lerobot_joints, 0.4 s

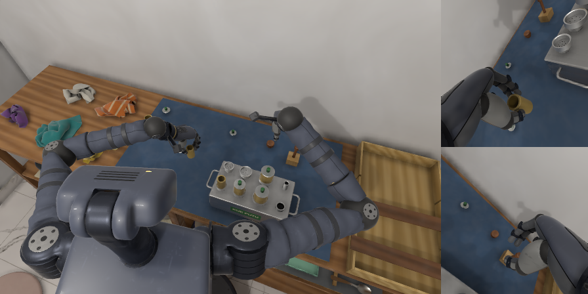R joints 61 73 -42 116 64 -87 45, 511 -370 269, 0 0 -100, 99 -17 0, 25, tips 14 27 124, 24 67 125, 7 66 125, -10 41 66, -22 39 59. L joints 80 25 -82 103 65 -62 28, 514 -44 172, 0 0 -100, -61 79 -1, 25, tips 15 -26 124, 24 -65 125, 6 -66 125, -10 -42 57, -22 -41 52. Torso joints 706. Base. Camera -105 -173 1029, 59 1 -81, 0 -100 -1
{"right_j1.pos": 61.5, "right_j2.pos": 73.0, "right_j3.pos": -41.9, "right_j4.pos": 116.4, "right_j5.pos": 64.0, "right_j6.pos": -86.7, "right_j7.pos": 45.4, "right_grip.pos": 26, "right_thumb_x.pos": 14.4, "right_thumb_y.pos": 27.1, "right_thumb_z.pos": 124.5, "right_index_x.pos": 23.8, "right_index_y.pos": 66.8, "right_index_z.pos": 125.5, "right_middle_x.pos": 6.7, "right_middle_y.pos": 66.5, "right_middle_z.pos": 125.1, "right_ring_x.pos": -9.8, "right_ring_y.pos": 40.7, "right_ring_z.pos": 66.4, "right_little_x.pos": -21.6, "right_little_y.pos": 39.4, "right_little_z.pos": 59.0, "left_j1.pos": 80.3, "left_j2.pos": 24.8, "left_j3.pos": -81.9, "left_j4.pos": 103.2, "left_j5.pos": 65.4, "left_j6.pos": -62.4, "left_j7.pos": 28.5, "left_grip.pos": 26, "left_thumb_x.pos": 15.0, "left_thumb_y.pos": -26.0, "left_thumb_z.pos": 124.3, "left_index_x.pos": 24.2, "left_index_y.pos": -65.1, "left_index_z.pos": 125.2, "left_middle_x.pos": 5.7, "left_middle_y.pos": -66.0, "left_middle_z.pos": 124.8, "left_ring_x.pos": -10.1, "left_ring_y.pos": -41.9, "left_ring_z.pos": 56.7, "left_little_x.pos": -21.7, "left_little_y.pos": -41.2, "left_little_z.pos": 51.7, "t1.pos": 706.1, "forward.pos": 0.0, "left.pos": 0.0, "turn_left.pos": 0.0}

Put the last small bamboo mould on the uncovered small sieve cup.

{"right_j1.pos": 61.5, "right_j2.pos": 73.0, "right_j3.pos": -41.9, "right_j4.pos": 116.5, "right_j5.pos": 64.0, "right_j6.pos": -86.7, "right_j7.pos": 45.4, "right_grip.pos": 26, "right_thumb_x.pos": 14.5, "right_thumb_y.pos": 27.0, "right_thumb_z.pos": 124.5, "right_index_x.pos": 23.7, "right_index_y.pos": 67.1, "right_index_z.pos": 125.4, "right_middle_x.pos": 6.7, "right_middle_y.pos": 66.5, "right_middle_z.pos": 125.1, "right_ring_x.pos": -9.8, "right_ring_y.pos": 40.7, "right_ring_z.pos": 66.4, "right_little_x.pos": -21.7, "right_little_y.pos": 39.3, "right_little_z.pos": 58.5, "left_j1.pos": 84.2, "left_j2.pos": 11.2, "left_j3.pos": -80.8, "left_j4.pos": 99.7, "left_j5.pos": 64.5, "left_j6.pos": -67.9, "left_j7.pos": 36.1, "left_grip.pos": 10, "left_thumb_x.pos": 16.0, "left_thumb_y.pos": -40.1, "left_thumb_z.pos": 120.3, "left_index_x.pos": 22.9, "left_index_y.pos": -58.2, "left_index_z.pos": 123.4, "left_middle_x.pos": 5.5, "left_middle_y.pos": -59.8, "left_middle_z.pos": 122.7, "left_ring_x.pos": -10.2, "left_ring_y.pos": -42.0, "left_ring_z.pos": 56.5, "left_little_x.pos": -21.3, "left_little_y.pos": -41.2, "left_little_z.pos": 51.8, "t1.pos": 705.9, "forward.pos": 0.0, "left.pos": 0.0, "turn_left.pos": 0.0}
